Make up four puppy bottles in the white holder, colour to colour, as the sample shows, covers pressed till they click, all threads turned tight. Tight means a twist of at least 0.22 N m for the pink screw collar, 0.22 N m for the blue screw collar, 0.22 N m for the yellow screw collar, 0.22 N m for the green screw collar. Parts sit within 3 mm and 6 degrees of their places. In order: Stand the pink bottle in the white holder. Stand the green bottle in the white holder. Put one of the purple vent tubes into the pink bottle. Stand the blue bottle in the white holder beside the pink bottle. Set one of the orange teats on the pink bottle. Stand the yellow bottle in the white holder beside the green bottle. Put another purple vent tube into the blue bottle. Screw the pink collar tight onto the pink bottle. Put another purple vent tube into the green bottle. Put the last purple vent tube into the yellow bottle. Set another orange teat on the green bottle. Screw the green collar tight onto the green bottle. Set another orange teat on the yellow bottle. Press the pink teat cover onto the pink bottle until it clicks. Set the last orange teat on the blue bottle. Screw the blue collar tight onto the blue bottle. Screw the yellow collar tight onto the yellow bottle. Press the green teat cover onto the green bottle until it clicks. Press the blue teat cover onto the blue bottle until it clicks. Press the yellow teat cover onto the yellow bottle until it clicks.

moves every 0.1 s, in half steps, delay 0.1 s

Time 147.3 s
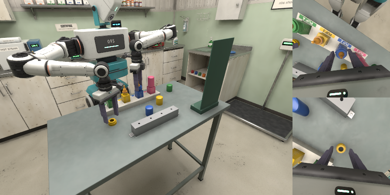C529 R449613397500600500448500415067e375536387 L483598456500600500510500599058e538518506

L500500500500404500500
L500500500500440500500
L500500500500478500500
hold
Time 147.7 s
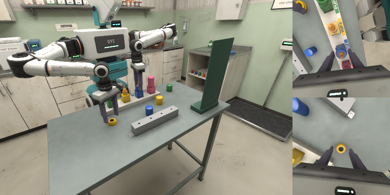C529 R449613397500600500448500415067e375536387 L483598456500600500456500590058e538517506

L500500500500500500460
L500500500500502500460
L500500500500502500460
hold
L500500500500500500490
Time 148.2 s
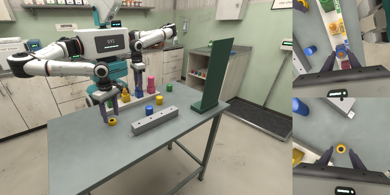C529 R449613397500600500448500415067e375536387 L483598456500600500456500590046e538517506

L500500500500500500490
L500500500500500500490
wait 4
L500500500500542500500
L500500500500586500500
L500500500500602500500e500502500
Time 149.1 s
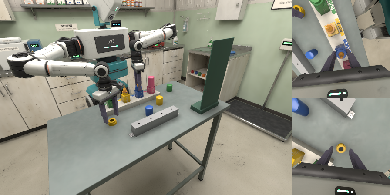C529 R449613397500600500448500415067e375536387 L483598456500600500486500599046e538518506

L500500500500604500500
L500500500500604500500
L500500500500604500500
L500500500500604500500
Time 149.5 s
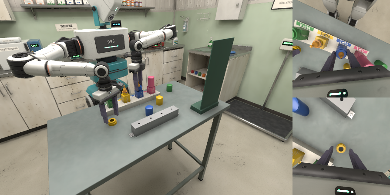C529 R449613397500600500448500415067e375536387 L483598456500600500559500581046e538519506

L500500500500604500500
L500500498500604500500
L500500498500604500500e500504498
L500500500500604500500
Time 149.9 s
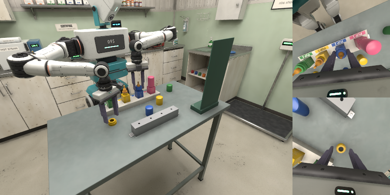C529 R449613397500600500448500415067e375536387 L483598456500600501599500515046e538521505

L500502500498604502500
L500502500498604502500
L500500498500604500500e500500500
L500500498500604500500
